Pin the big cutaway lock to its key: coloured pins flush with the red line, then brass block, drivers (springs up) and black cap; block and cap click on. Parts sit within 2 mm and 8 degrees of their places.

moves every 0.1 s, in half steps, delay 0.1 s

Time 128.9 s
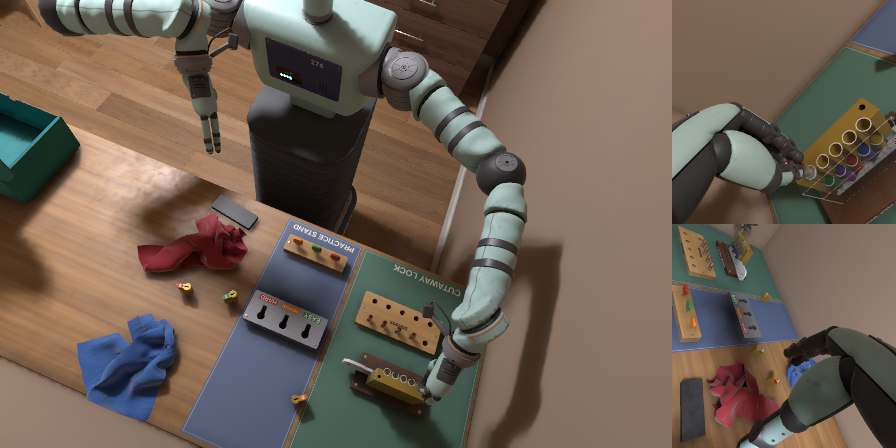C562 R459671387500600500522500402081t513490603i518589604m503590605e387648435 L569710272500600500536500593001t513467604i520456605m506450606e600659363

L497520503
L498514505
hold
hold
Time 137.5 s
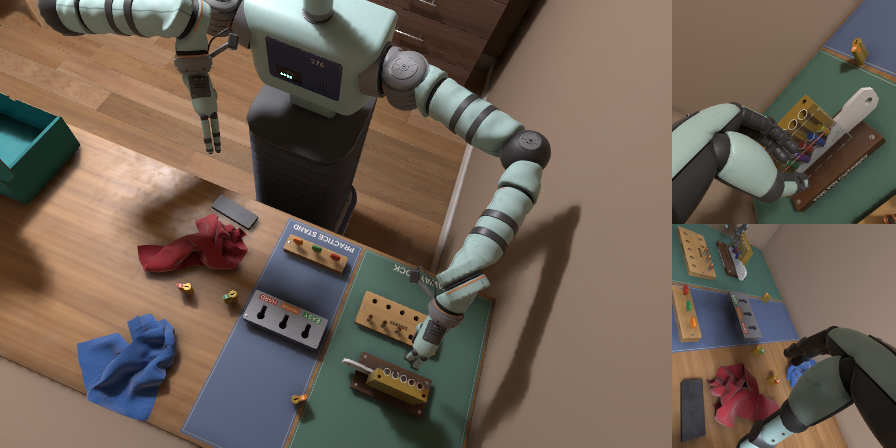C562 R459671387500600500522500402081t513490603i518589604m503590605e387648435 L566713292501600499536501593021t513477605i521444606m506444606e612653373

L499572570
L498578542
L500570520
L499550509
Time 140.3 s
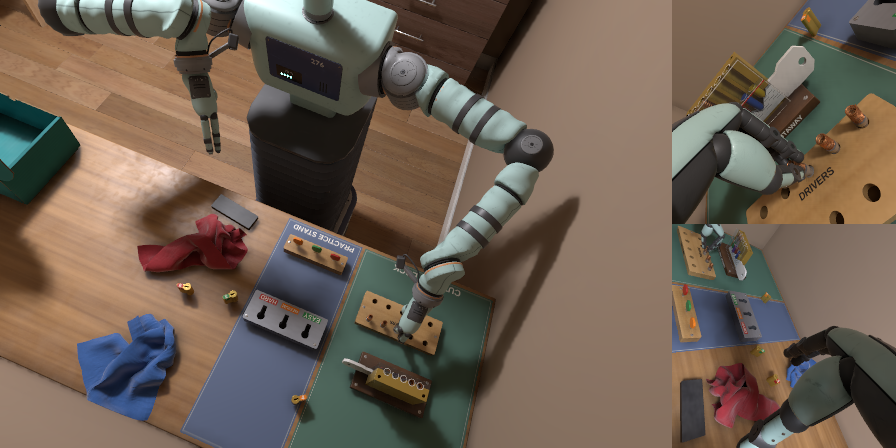C562 R459671386500600500522500402081t513490603i518589604m503590605e387648435 L566734305500600500536500593003t513469604i520455606m505452606e617657377

L497416499i499503498m500506497
L496400486
L493400468
L489414444
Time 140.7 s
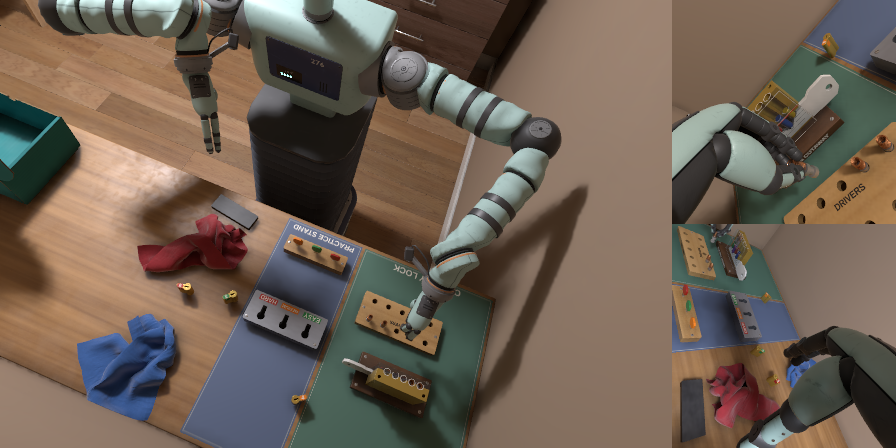C562 R459671387500600500522500402081t513490603i518589604m503590605e387648435 L566715302500600500536500593003t513469604i520454605m506452606e618651380

L486436421e453500450
L483458409
L483476407t500490497i499504499m499507497
L487498427t501489496i499505498
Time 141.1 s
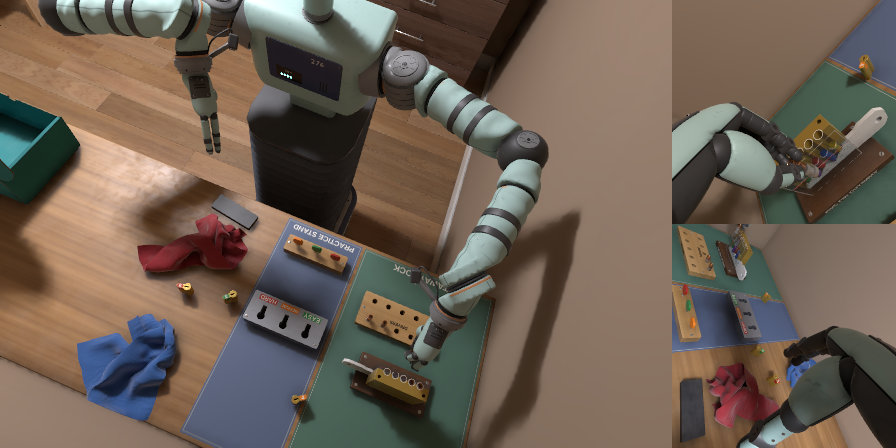C562 R459671386500600500522500402081t513490603i518589604m503590605e387648435 L563703284500600501536499593004t513469604i520454605m506452606e609651371

L494514459t501488496m499508496
L498518486
L499508498t500491497i499504499m500507497
L501500502t500493497i499503499
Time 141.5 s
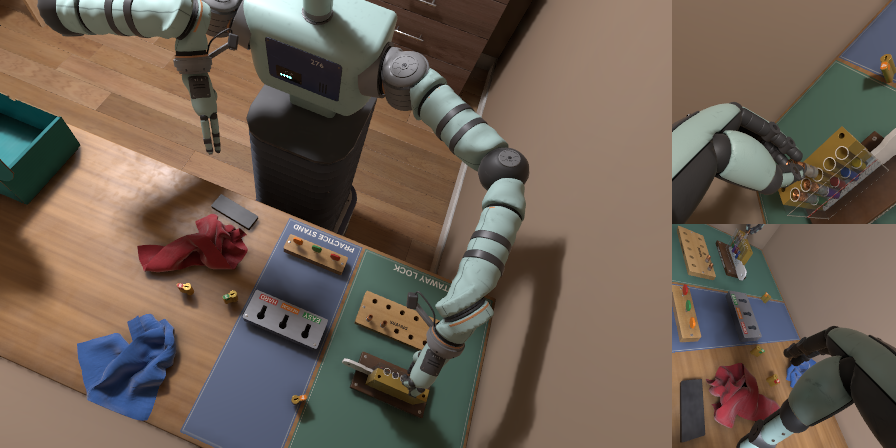C562 R459671386500600500522500402081t513490603i518589604m503590605e387648435 L561706275500600501536499593002t513468604i520454605m505452606e601656364

Lt500493498
Lm500506497
L499498503
L499502503
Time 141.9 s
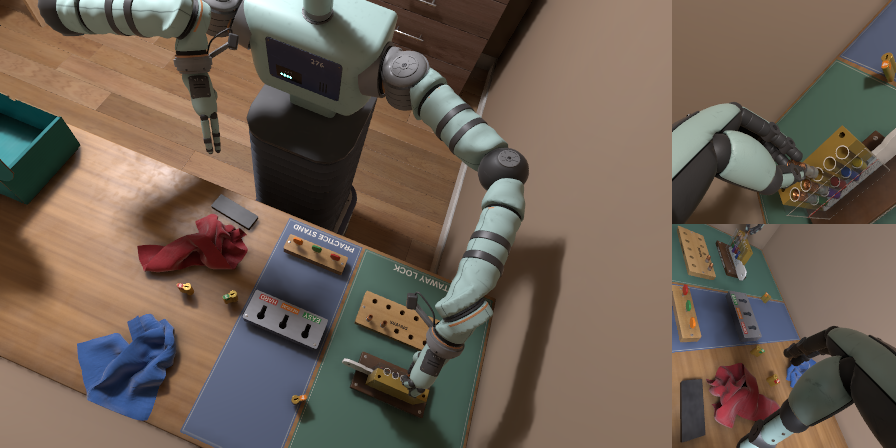C562 R459671386500600500522500402081t513490603i518589604m503590605e387648435 L561707275500600500536500593003t513469604i520454605m505452606e600656364

L499506503
L499510503
L500514504
L500518504
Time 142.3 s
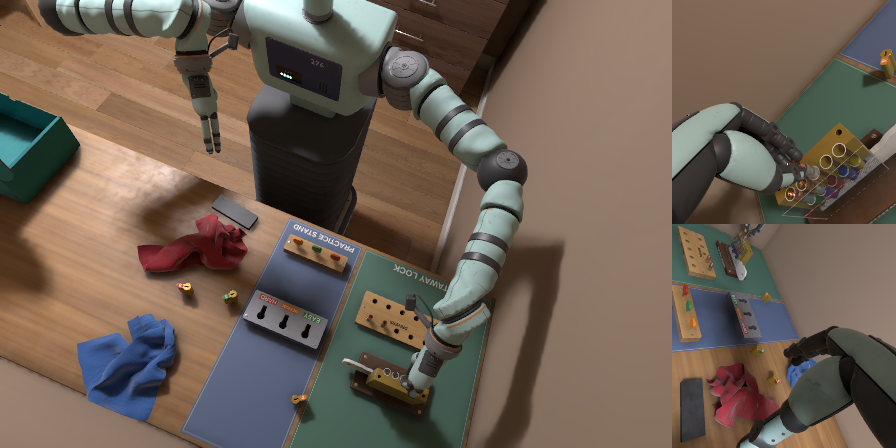C562 R459671387500600500522500402081t513490603i518589604m503590605e387648435 L561709275500600500536500593003t513469604i520454605m505452606e600657363

L498522505
L497520503
L497514503t499492497
hold
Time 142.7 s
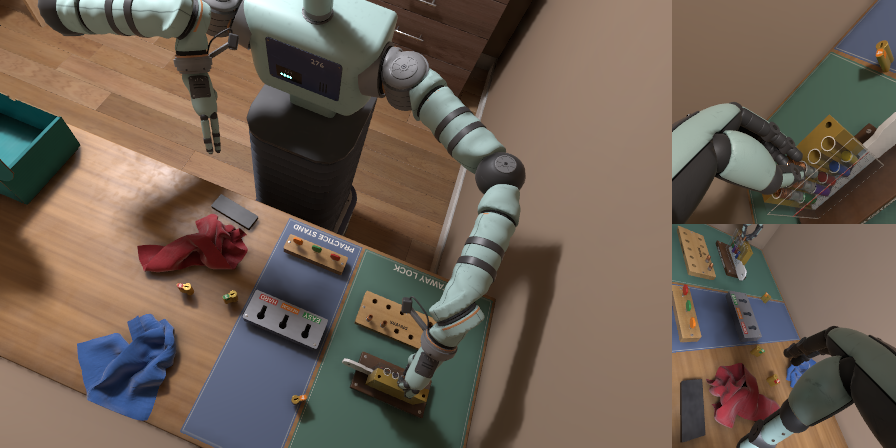C562 R459671386500600500522500402081t513490603i518589604m503590605e387648435 L561715275500600500536500593003t513469604i520454605m505452606e600659363

hold
hold
hold
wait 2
L498496505
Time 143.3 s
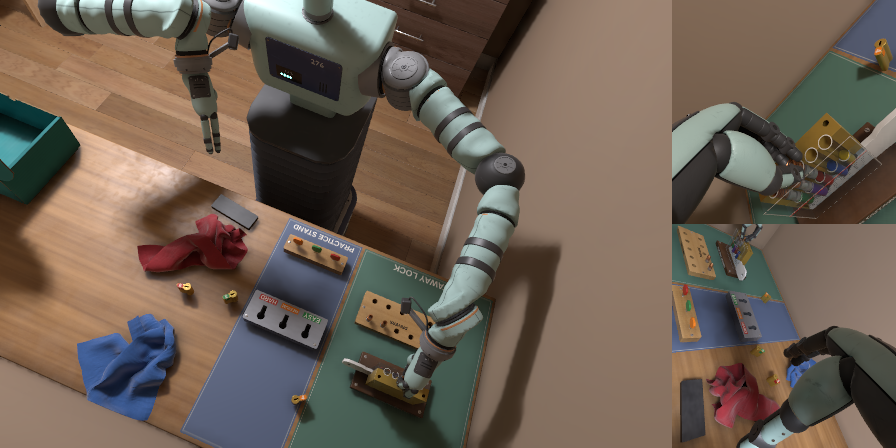C562 R459671386500600500522500402081t513490603i518589604m503590605e387648435 L561715275500600500536500593003t512469604i520454605m505452606e600659363

Lt499491497
Lm500507497
Li499504499
Lt500493498i500503499m500505498
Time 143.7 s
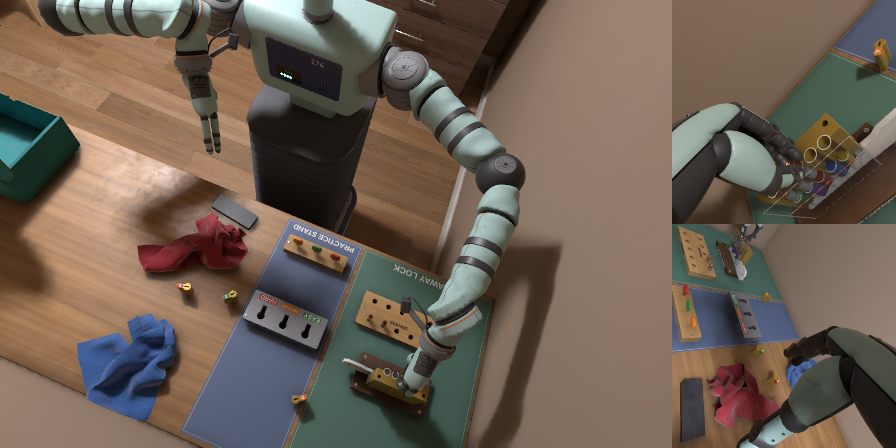C562 R459671386500600500522500402081t513490603i518589604m503590605e387648435 L561715275500600500536500593003t512469604i520454605m505452606e600659363

L499494503t500498499i500501499m500502499
Lt500501500i500499500m500499500
L500492504t500501500i499498500
L500490504t500502500i500498500m500498500
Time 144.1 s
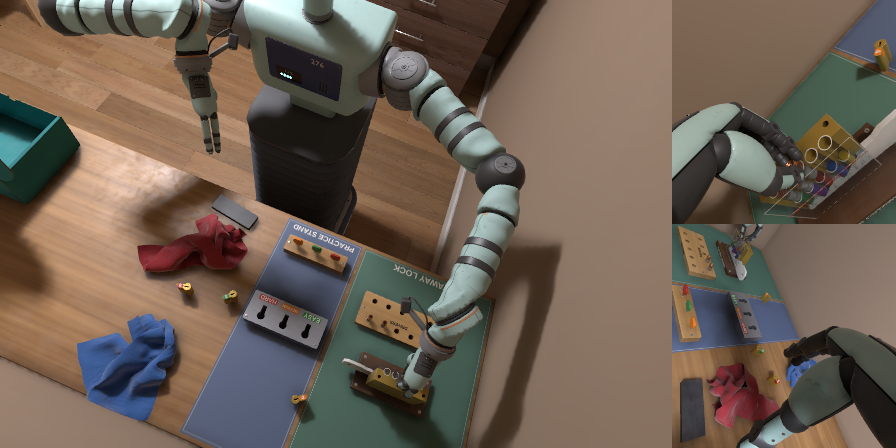C562 R459671386500600500522500402081t513490603i518589604m503590605e387648435 L561715275500600500536500593006t512470604i520453605m505451606e600659363

L499482503t500502500i500497500m500497500
L499474509t500506500i500493500m500494500
L496478536t500506500i500492500
L491488567
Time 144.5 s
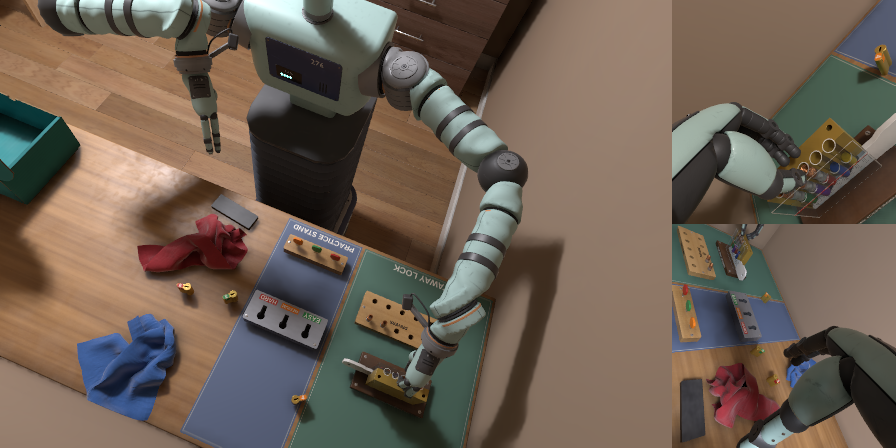C562 R459671386500600500522500402081t513490603i518589604m503590605e387648435 L561711279500600500536500593016t512475604i520447605m505445606e603656365

L490502585m500498499
L491512593t501501500
L491526591
L490540585
